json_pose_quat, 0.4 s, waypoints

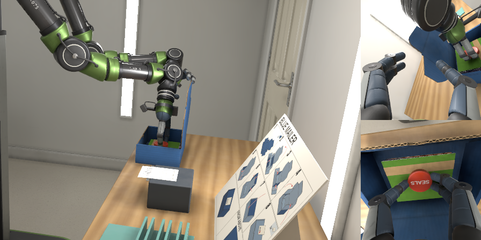R 566 2 47, 0 2 -100, 0 100 2, 41, tips 0 -32 145, 12 27 146, -12 26 147. L 610 157 216, 46 -88 -7, -54 -21 -82, 63, tips 0 41 145, 12 -39 147, -12 -40 147. Base. Camera 722 -1307 503, -7 96 -27, 99 10 9
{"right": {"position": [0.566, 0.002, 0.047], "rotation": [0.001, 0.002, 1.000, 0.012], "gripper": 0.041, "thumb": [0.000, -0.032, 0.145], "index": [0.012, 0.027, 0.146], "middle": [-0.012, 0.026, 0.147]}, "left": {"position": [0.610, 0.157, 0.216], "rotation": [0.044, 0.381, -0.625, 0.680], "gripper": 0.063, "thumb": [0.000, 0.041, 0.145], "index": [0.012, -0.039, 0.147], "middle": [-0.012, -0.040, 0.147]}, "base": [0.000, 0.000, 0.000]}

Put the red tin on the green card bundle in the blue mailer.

{"right": {"gripper": 0.050, "thumb": [0.000, -0.037, 0.145], "index": [0.012, 0.032, 0.147], "middle": [-0.012, 0.030, 0.147]}, "left": {"index": [0.012, -0.040, 0.147]}}
